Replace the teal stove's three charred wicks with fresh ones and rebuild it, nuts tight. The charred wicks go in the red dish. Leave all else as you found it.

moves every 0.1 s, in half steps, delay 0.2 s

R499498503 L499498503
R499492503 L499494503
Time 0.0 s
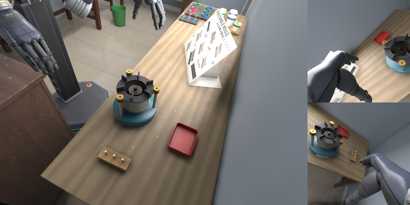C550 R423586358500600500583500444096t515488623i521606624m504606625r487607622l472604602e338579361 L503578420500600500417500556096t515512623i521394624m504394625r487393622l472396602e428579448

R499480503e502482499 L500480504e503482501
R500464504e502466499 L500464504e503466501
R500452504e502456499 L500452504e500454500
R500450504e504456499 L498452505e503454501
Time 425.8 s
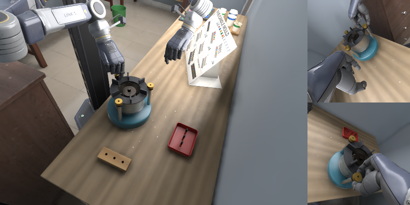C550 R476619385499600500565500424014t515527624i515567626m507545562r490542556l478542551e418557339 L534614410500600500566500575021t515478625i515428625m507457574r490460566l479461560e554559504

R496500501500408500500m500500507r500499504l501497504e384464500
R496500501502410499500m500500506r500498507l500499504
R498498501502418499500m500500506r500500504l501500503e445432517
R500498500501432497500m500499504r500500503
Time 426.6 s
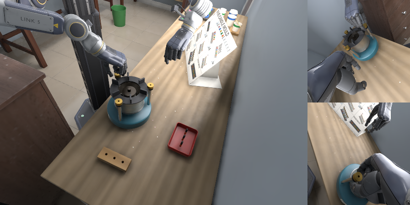C550 R475619385499600499596501527019t515523624i515571626m506543573r490541564l479540557e387540340 L534614410500600500566500575021t515478625i515428625m507457574r490460566l479461560e554559504

R496500501500424500500r500499501
R496500501500410500500
R499500503500400500500
R499500503499396498500l501499500e589522497
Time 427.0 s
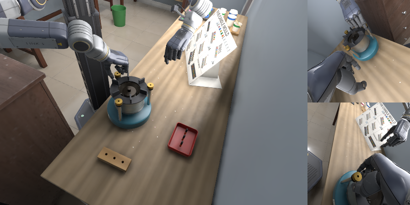C550 R476619384500600500572500570019t515523624i515571626m506543574r490541566l478540559e387560338 L533614409500600500566500575021t515478625i515428625m507457574r490460566l479461560e554559504

R499500503499402498500
R498498501498412501500e588494506
R496500501498426501500e576482509
R498500501498446501500
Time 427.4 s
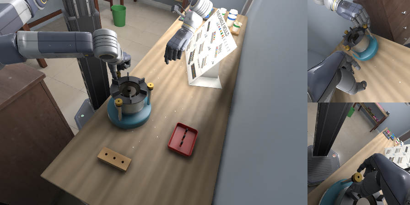C550 R476619384501600501505499600019t515523624i515571626m506543574r490540566l479539559e404567338 L534614409500600500566500575021t515478625i515428625m507457574r490460566l479461560e554559504

R498500501500464500500e537486507
hold
R496498500500496500500
hold
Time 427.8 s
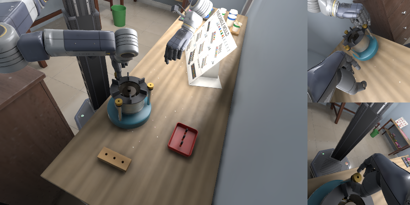C550 R476619385500600501462500593019t515523624i515571626m506543574r490540566l479539559e417564339 L534614410500600500566500575021t515478625i515428625m507457574r490460566l479461560e554559504

hold
R498500501
hold
R497502499
R497502499
hold
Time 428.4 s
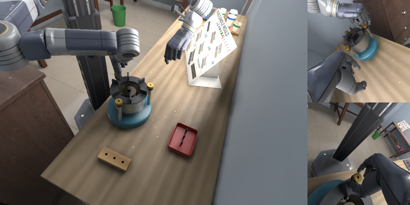C550 R476619385500600501460499592019t515523624i515571626m506543574r490540566l479539559e418563339 L534614410500600500566500575021t515478625i515428625m507457574r490460566l479461560e554559504

hold
Rt500504501i500494500
hold
Rt500505500i500493500
Ri500496499
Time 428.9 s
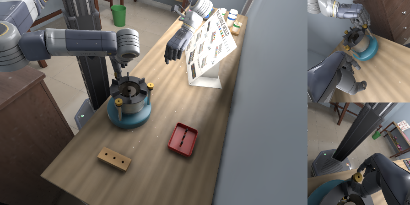C550 R476619384500600501460499592016t515525625i515569626m506543574r490540566l479539559e418564339 L534614410500600500566500575021t515478625i515428625m507457574r490460566l479461560e554559504

Rt501509497i502490497m500500499r500501499l500501499
Rt502517495i503483494m500500497r500500497l500500498
Rt502522493i503478493l501500497
Ri503479493m500500497r500500497l501500497
R498498501500506500500m500500497r500500497
R498498501500522500500m500500497r500500497l500500498
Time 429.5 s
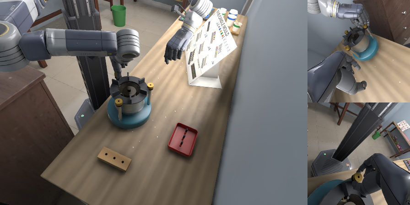C550 R476619384500600501460499592010t515529624i515564625m506544571r490540563l479539557e418564339 L534614410500600500566500575021t515478625i515428625m507457574r490460566l479461560e554559504

R498498501499540498500m500500497r500500497l500500498
R497498499499558498500
R497498499500574500500m500500497r500501497l500501498e430496491
R497500499500590500500
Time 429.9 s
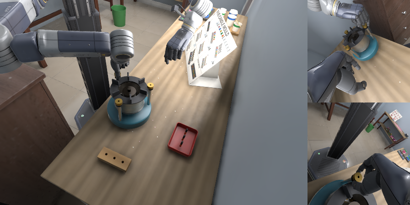C550 R476619384500600500481500598010t515529624i516564625m506544568r490540560l479539554e413565339 L534614410500600500566500575021t515478625i515428625m507457574r490460566l479461560e554559504

R497500499500598500500m500500497l500501498e407480498
R497498499500600500500t503520493r499501499
R497498499499594498500
R497498499499584498500m500501499r500501499l500501499e459438510
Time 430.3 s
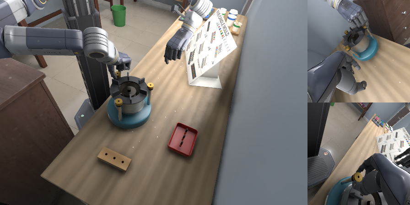C550 R476619385500600500547500588010t515529624i516565626m506544564r491541557l479541552e396563337 L534614410500600500566500575021t515478625i515428625m507457574r490460566l479461560e554559504

R497498499500576500500
R497500499498568501500
R496498500498560501500r499502499e502464506
R496498501500558500500e504504499
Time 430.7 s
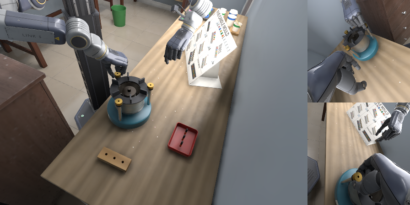C550 R476619384500600500590500544010t516530624i516565626m506545563r490542556l478542551e386550339 L534614410500600500566500575021t515478625i515428625m507457574r490460566l479461560e554559504

R496500500500562500500
R496498500500564500500
R498498501498566501500
R498498501498572501500
